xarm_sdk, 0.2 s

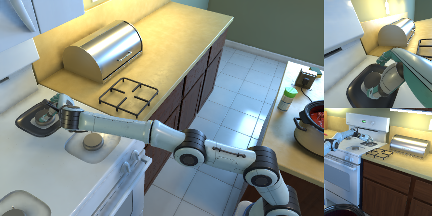R 84 1006 64, -17 76 -63, 95 31 11, 93, tips 18 0 148, 28 111 149, 7 111 149, -12 48 78, -25 46 71. Camera -447 221 838, 68 32 -66, 47 -88 6
arm.set_servo_cartesian([84.2, 1005.6, 63.6, 170.3, -50.2, 115.4])
arm.set_gripper_position(694)
arm.move_thumb(18.0, 0.2, 147.8)
arm.move_index(27.8, 111.0, 149.3)
arm.move_middle(7.2, 111.4, 148.9)
arm.move_ring(-11.7, 47.6, 78.5)
arm.move_little(-25.5, 46.5, 71.0)

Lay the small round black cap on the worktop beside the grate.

arm.set_servo_cartesian([82.2, 1008.2, 62.8, 170.8, -50.5, 114.9])
arm.set_gripper_position(696)
arm.move_thumb(18.1, 0.1, 147.8)
arm.move_index(27.8, 111.8, 148.6)
arm.move_middle(7.2, 110.7, 148.9)
arm.move_ring(-12.5, 47.8, 78.6)
arm.move_little(-25.2, 46.5, 71.1)
